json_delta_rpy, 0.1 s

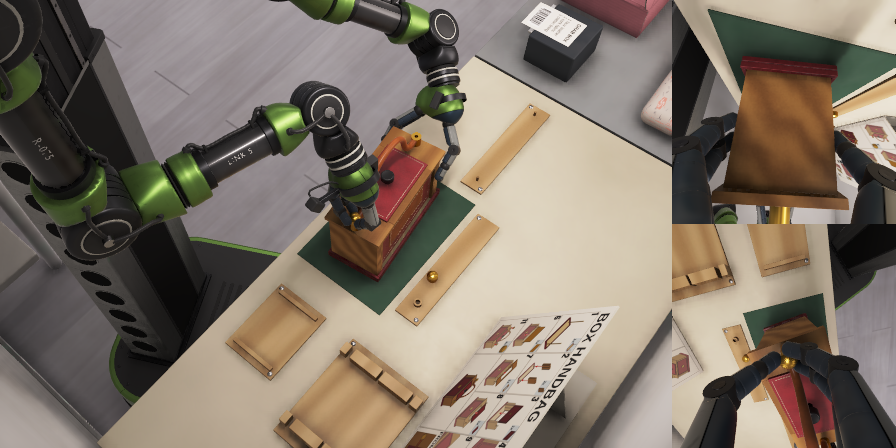R 387 -20 963, 0 0 -100, -82 57 0, 6, tips 0 -11 145, 12 6 144, -12 17 148. L 454 179 872, -26 -76 -59, 95 -33 0, 96, tips 0 57 145, 12 -56 147, -12 -56 147. Base. Camera 551 -636 2039, -15 48 -86, 97 24 -4

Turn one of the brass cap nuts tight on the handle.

{"right": {"grip": 0.06, "thumb": {"thumb_x": 0.0, "thumb_y": -3.2, "thumb_z": 0.1}, "index": {"index_x": 0.0, "index_y": 1.1, "index_z": 0.1}, "middle": {"middle_x": 0.0, "middle_y": 2.3, "middle_z": 0.1}}, "left": {"grip": 0.78, "index": {"index_x": 0.0, "index_y": -3.0, "index_z": -0.2}, "middle": {"middle_x": 0.0, "middle_y": -3.0, "middle_z": -0.2}}}
